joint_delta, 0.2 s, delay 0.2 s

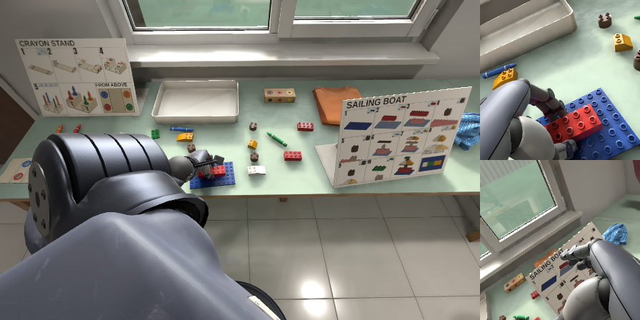R joints 47 26 -18 126 -124 83 -102, 501 -46 1235, 4 85 -53, 100 -2 3, 96, tips 15 -12 123, 21 106 124, 4 106 125, -13 107 122, -28 104 102. L joints -37 14 26 119 8 -52 51, 307 448 779, 23 -15 -96, -57 -82 -1, 26, tips 16 -27 124, 24 -68 125, 7 -68 125, -10 -43 56, -22 -42 51. Torso joints 753. Base. Head 49 54. Camera 98 55 1454, 38 44 -81, 75 -66 0

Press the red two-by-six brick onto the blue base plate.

R501500499499499500500500 L503498498491497507499486t501487497i500507498m499506498r500500500l501501500 B500500500
